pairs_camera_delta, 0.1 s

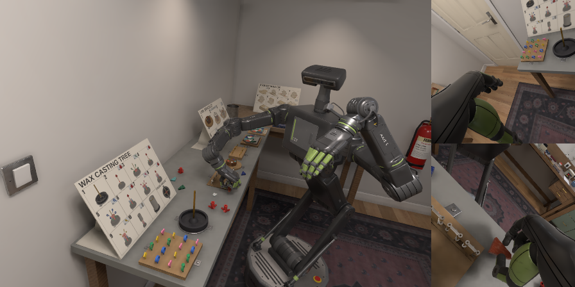R 69 227 1277, -7 92 39, 99 10 -6, 7, tips 18 30 107, 18 62 108, 7 44 64, -10 41 58, -21 41 53. L 317 81 812, -8 92 39, 89 -11 43, 96, tips 15 12 123, 21 -106 124, 4 -106 125, -13 -107 122, -28 -104 102. Base. Camera 736, 7 -91 -40

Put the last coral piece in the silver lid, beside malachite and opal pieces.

R: position x=-8 y=-42 z=+9 rotation rx=-1.1 ry=+11.4 rz=+4.8 grip=-7 thumb thumb_x=+0 thumb_y=+5 thumb_z=-3 index index_x=+2 index_y=-7 index_z=-4 middle middle_x=+0 middle_y=+1 middle_z=-1 ring ring_x=-1 ring_y=+0 ring_z=-1 little little_x=+0 little_y=+0 little_z=-1 | L: position x=+0 y=+0 z=+0 rotation rx=-0.1 ry=+0.0 rz=+0.0 | base forward=+0 left=+0 turn_left=+0.0
